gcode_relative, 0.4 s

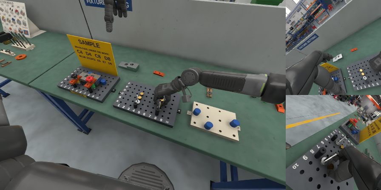R 439 -1 43, -1 0 -100, 0 100 0, 10, tips 17 29 124, 16 62 126, 7 45 63, -10 43 56, -22 42 50. L 429 167 429, 0 0 -100, -100 0 0, 96, tips 15 12 123, 21 -106 124, 4 -106 125, -13 -107 122, -28 -104 102. Base. Head 12 50. Camera 75 17 545, 62 13 -77, 20 -98 0

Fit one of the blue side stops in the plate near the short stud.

T1 G91 G1 X-2.4 Y-41.0 Z44.3 A0.0 B0.0 C0.0 S25.3
T1 M100 (thumb) -1.1 -8.7 0.0
T1 M100 (index) 0.2 11.8 0.0
T1 M100 (middle) 0.0 -0.5 5.8
T1 M100 (ring) 0.3 -2.6 5.3
T1 M100 (little) 0.2 -2.2 3.5
T2 G91 G1 X0.0 Y0.5 Z-0.1
